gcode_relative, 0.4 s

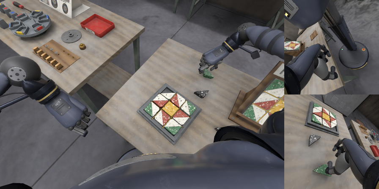R 455 -445 65, -1 1 -100, -11 99 1, 24, tips 16 19 106, 17 74 108, 6 43 74, -10 40 66, -21 39 60. L 284 163 167, 0 0 -100, 79 61 0, 22, tips 16 -21 106, 17 -73 107, 6 -44 74, -10 -40 66, -21 -39 59. Base. Camera 113 -16 612, 47 -12 -88, -24 -97 0

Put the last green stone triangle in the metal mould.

T1 G91 G1 X13.7 Y-31.8 Z-28.1 A0.1 B-0.6 C4.8 S24.2
T2 G91 G1 X0.0 Y0.0 Z0.0 A0.0 B0.0 C0.0 S21.9
